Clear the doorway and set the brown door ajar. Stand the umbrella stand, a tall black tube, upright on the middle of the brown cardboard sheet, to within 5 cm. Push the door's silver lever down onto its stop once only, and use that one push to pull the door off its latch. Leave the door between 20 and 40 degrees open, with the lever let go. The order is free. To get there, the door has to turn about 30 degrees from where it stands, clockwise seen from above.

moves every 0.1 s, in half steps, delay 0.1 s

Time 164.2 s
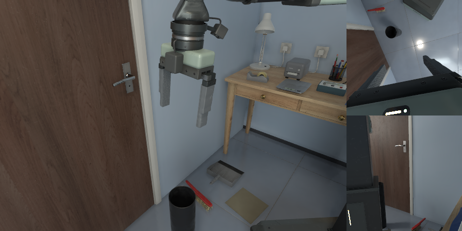C530 R504559356491600500569506428110e534492359

hold
R500504500
R500518500e500518500
R500536500e500534500
R500548500e498544500
R500554500e498546500
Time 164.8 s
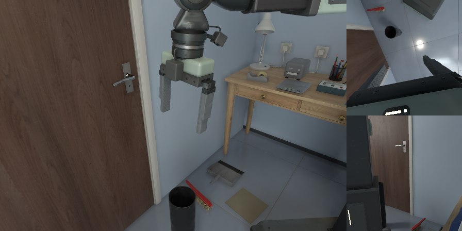C530 R504564356491600500569506428110e534496359

R500556500e496544500
R500554500e498544500
R500544500e502544500
R500528500e502528500
R500508500
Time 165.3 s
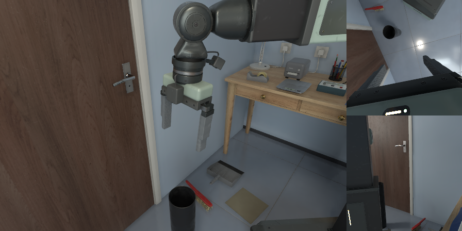C530 R504577356491600500569506428110e534510359

hold
hold
hold
R501498508500492500500
R500498518502482502497
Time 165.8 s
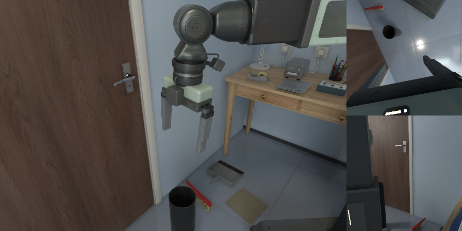C530 R504576357491600500571506429110e534509360

R501498530504466504500
R501500542508454505500
R501498550510446505497
R500498552510444505495
R500498554510444505500
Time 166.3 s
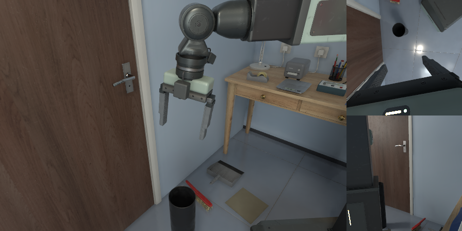C530 R504576368486599501593513466102e538509369

R502498555512444505497
R502498557512442505500
R502496557513442505500
R502496557514444503500
R502496557516444504495
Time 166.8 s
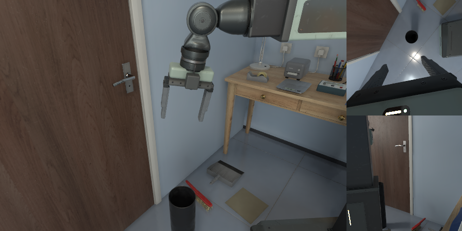C530 R504575383481598503596518520099e542509381

R502496559516444504500
R502498559518444504497
R502498559518444502500
R504496559518446502500
R504494561520446502500
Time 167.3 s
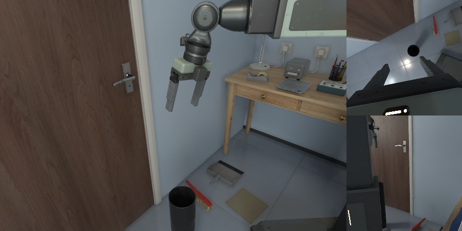C530 R504575400475597506572514568091e546510392

R504494559520446500496
R502496555518452500500
R503496549516458500500
R503496532514470500500
R502498520508482499500
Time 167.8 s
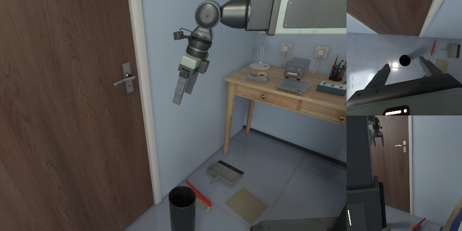C530 R505573413472595510537502593087e549509401

R501500508504492500500
hold
hold
hold
hold
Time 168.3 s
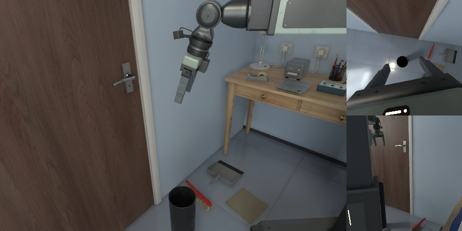C530 R505573414471595510534500594087e549510401

R500502500
R500508500
R500516500e498516500
R500524500e498522500
R500530500e498530500
R500534500e498534500
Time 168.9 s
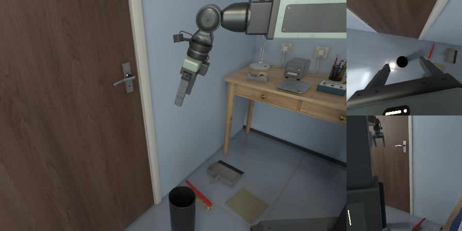C530 R505577414471595510534500594087e549513401

R500540500e496538500
R500546500e496542502
R500554500e492544501
R500556500e492544503
R500556500e492544501
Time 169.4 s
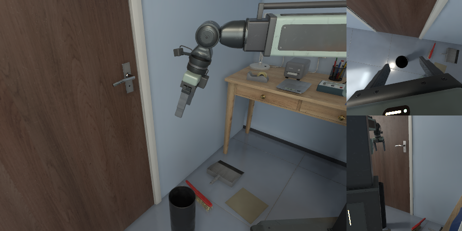C530 R505588414472595510534500594087e549524402

R500556500e496544502
R500554500e498544500
R500556500e498544500
R500554500e498544500
R500554500e498544500
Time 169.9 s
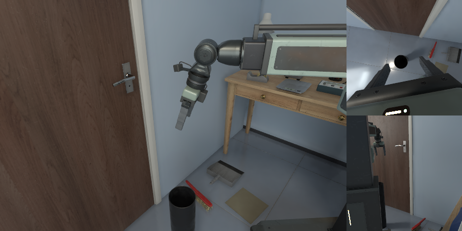C530 R505601414473596510534500594087e548536402

R500554500e498544500
R500554500e498544500
R500554500e498544500
R500556500e498544502
R500556500e496544502
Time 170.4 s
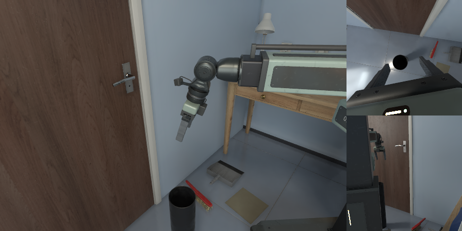C530 R505614414472596510534500594087e548551402

R500554500e498544500
R500554500e500544500
R500554500e498544500
R500556500e498544500
R500556500e498544500
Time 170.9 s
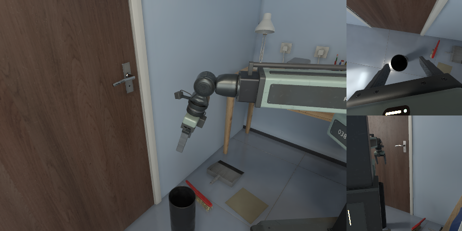C530 R505627414472596510534500594087e548564402

R500556500e498544500
R502556500e498544500
R502556500e498544500
R500554500e498544500
R500554500e498544500
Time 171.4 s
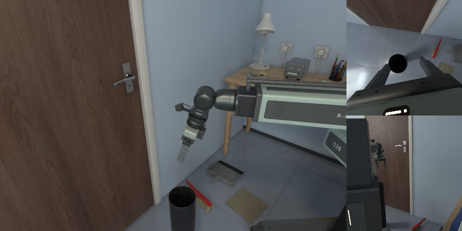C530 R505638414473596510534500594087e548574402

R500556500e496544500
R500554500e498544500
R500554500e498544500
R500556500e496544502
R500554500e496544500
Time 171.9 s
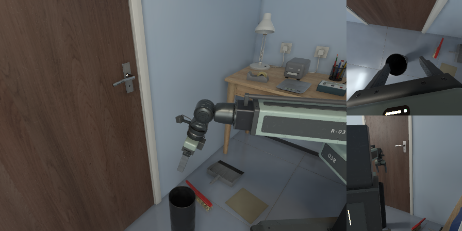C530 R505652414472596510534500594087e548589402

R500554500e498544500
R500554500e498544500
R500554500e496544500
R500552500e498544500
R500548500e500544498
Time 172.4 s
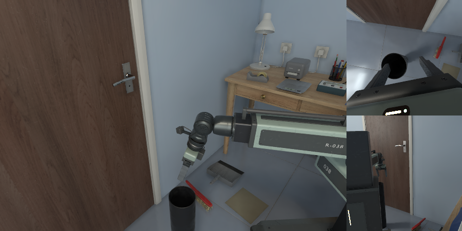C530 R505663414472596510534500594087e548599402

R500540500e504542498
R500530500e502532498
R500520500e500520500
R500512500e498512500
R500506500
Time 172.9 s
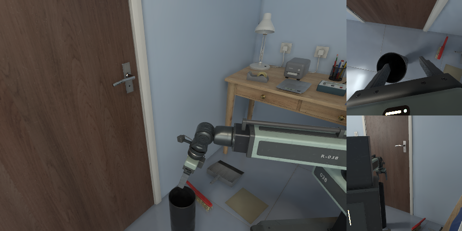C530 R505673414471595510534500594087e549609401

hold
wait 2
R500502500
R500512500e498512500
R500526500e498526500
R500540500e496538502
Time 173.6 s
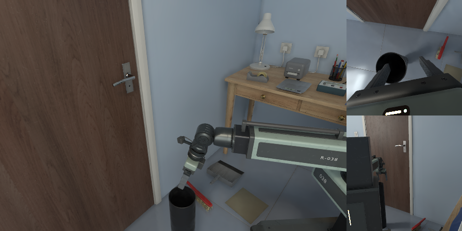C530 R505675414471595510534500594087e549612401

R500552500e492544501
R500558500e490544503
R500556500e492544501
R500556500e496544502
R500556500e496544502
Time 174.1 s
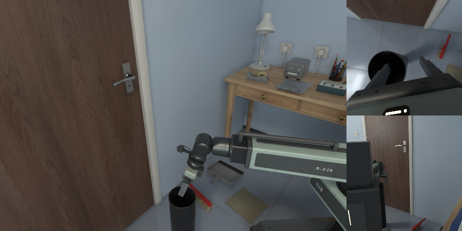C530 R505687414472596510534500594087e548625402

R500554500e498544500
R500550500e500544500
R500540500e506542497
R500524500e504524498
R500506500e500506500
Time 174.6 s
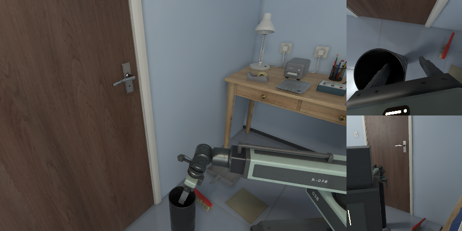C530 R505698414471595510534500594087e549634401

hold
hold
hold
R496500502500500500460
R492500503500500500460
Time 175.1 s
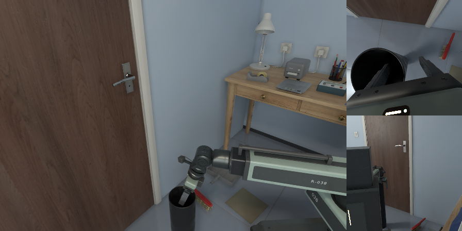C530 R505699414471595510534500594087e549635401

R494500501500500500460
hold
R500500500500500500460
R500500500500500500460
R500500500500500500460
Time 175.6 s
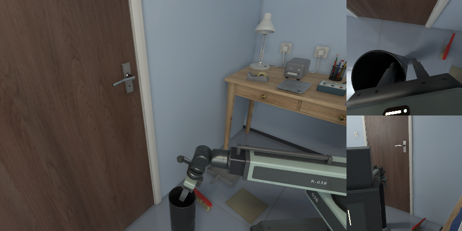C530 R504699414471595510534500594047e548635402

R500500500500500500460
R500500500500500500460
R500500500500500500473
hold
hold
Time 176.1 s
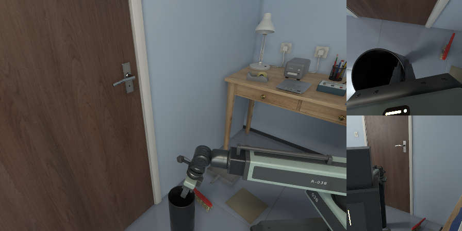C530 R504699414471595510534500594008e548635402

hold
hold
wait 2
R500496500
R500484500e500484500
R500466500e500468502
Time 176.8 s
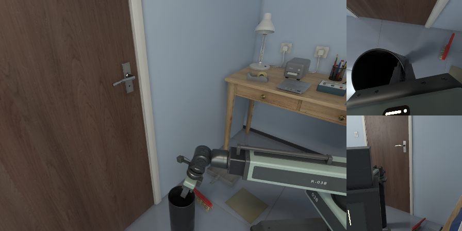C530 R504698415472595512534499594008e547634401

R500452500e506458505
R502438500e514454501
R502438498e514456498
R502438498496500498500e508456499
R500442498e502456502
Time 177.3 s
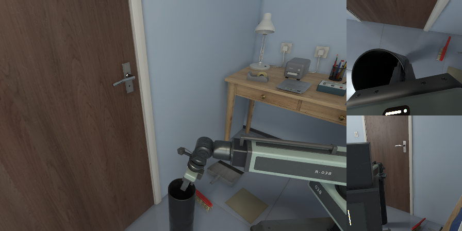C530 R504685414469594512534499594008e549622401

R500442500e502456504
R500444500494500497500e502456502
R500450500e498456502
R500466498e496468502
Re494488501
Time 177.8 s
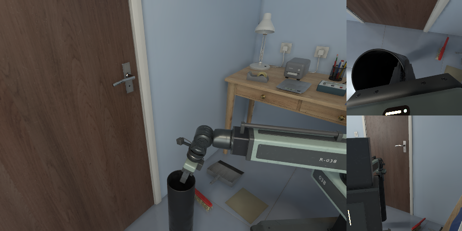C530 R504674415471595510534500594008e548610402

hold
hold
hold
hold
R507498511
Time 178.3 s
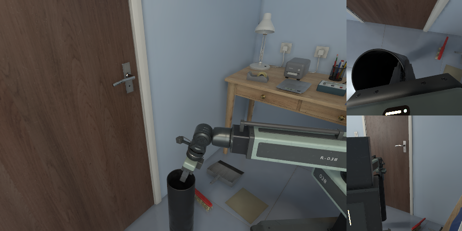C530 R504674414471595511534500594008e548610402

R512498523
R521498547498502502500
R533498566500504500500
R544498581
R551498588500502500500
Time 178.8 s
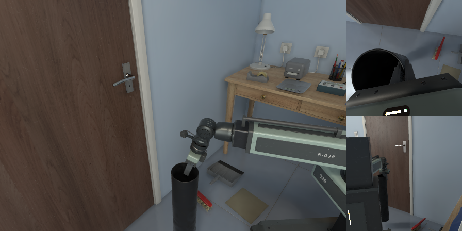C530 R511674429471595511535500594008e554610413

R557498591500504500500
R561498591500504500500
R563498589500504500500
R565498585
R570498582500504500500
